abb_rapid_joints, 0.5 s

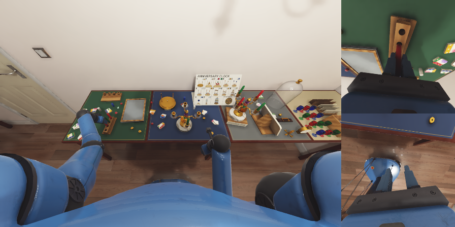R joints 0 -20 142 0 -111 163, 320 -215 992, 18 0 -98, 28 -96 5, 35. L joints 37 35 49 14 -70 -46, 598 541 876, 35 -3 -94, 10 99 0, 18. Torso joints 766. Base. Head -1 54. Camera 104 0 1681, 58 -1 -81, -1 -100 0
T_ROB_R: MoveAbsJ [0.1,-20.1,141.8,0.1,-111.4,163.2], vmax, fine, tool0;
T_ROB_R: g_MoveTo 35.1;
T_ROB_L: MoveAbsJ [37.0,35.1,49.3,14.4,-69.7,-46.1], vmax, fine, tool0;
T_ROB_L: g_MoveTo 18.1;
Set_torso [765.5];
Set_base [0.0,0.0,0.0];
Set_head [-0.6,54.4];

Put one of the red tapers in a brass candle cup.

T_ROB_R: MoveAbsJ [0.2,-20.1,141.8,0.1,-111.4,163.1], vmax, fine, tool0;
T_ROB_L: MoveAbsJ [31.5,31.2,71.2,13.0,-91.8,-41.7], vmax, fine, tool0;
T_ROB_L: g_MoveTo 12.3;
